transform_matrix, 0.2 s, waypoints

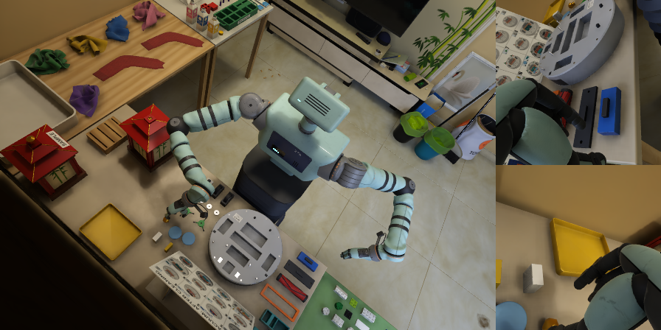R 523 -190 159, 4 8 -100, 76 -65 -2, 30, tips 13 10 104, 13 68 105, 5 37 62. L 173 466 160, 0 -1 -100, -64 77 -1, 18, tips 13 -18 104, 13 -60 106, 5 -37 63. Base. Camera 821 82 1320, -51 -15 -85, -59 77 22
right matrix: 0.646 0.762 0.041 0.523 0.759 -0.647 0.076 -0.190 0.084 -0.018 -0.996 0.159; gripper: 0.030; thumb: 0.013 0.010 0.104; index: 0.013 0.068 0.105; middle: 0.005 0.037 0.062
left matrix: -0.767 -0.642 0.000 0.173 -0.642 0.767 -0.009 0.466 0.005 -0.007 -1.000 0.160; gripper: 0.018; thumb: 0.013 -0.018 0.104; index: 0.013 -0.060 0.106; middle: 0.005 -0.037 0.063
base: 0.000 0.000 0.000

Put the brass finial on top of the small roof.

right matrix: 0.761 0.641 -0.096 0.527 0.641 -0.767 -0.038 -0.213 -0.098 -0.033 -0.995 0.111; index: 0.013 0.069 0.105
left matrix: -0.767 -0.642 0.001 0.174 -0.642 0.767 -0.009 0.466 0.005 -0.007 -1.000 0.159; thumb: 0.013 -0.018 0.105; index: 0.013 -0.061 0.106
